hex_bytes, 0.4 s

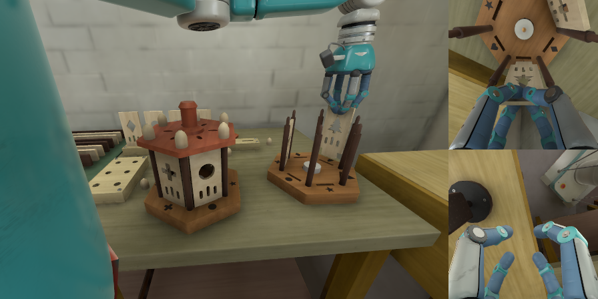R 429 17 -115, 0 100 -1, -58 1 82, 39, tips 0 -26 123, 26 0 123, 0 26 123, -26 0 123. L 263 90 405, 5 100 1, -98 5 21, 5, tips 0 7 121, 8 0 122, 0 -11 123, -11 0 122. Base. Head 52 24. Camera 252, -1 42 91, 100 2 0

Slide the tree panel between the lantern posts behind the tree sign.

7FC802801800800800B0D8008008008008008008008008008008008008208288098367BD824FFF800800800800800800800800800800800800800800800800800
